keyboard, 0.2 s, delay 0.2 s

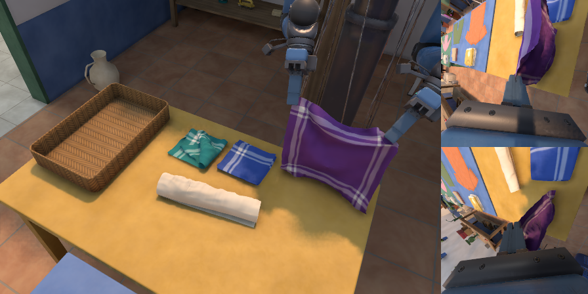R 199 535 681, -9 74 -66, 36 65 67, 2. L 419 545 563, -59 72 -37, 37 64 67, 2. Base. Camera 810, 1 72 69, 100 -2 0

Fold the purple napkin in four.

R> a6 f13 s13 x2 L> a7 f12 s12 x1
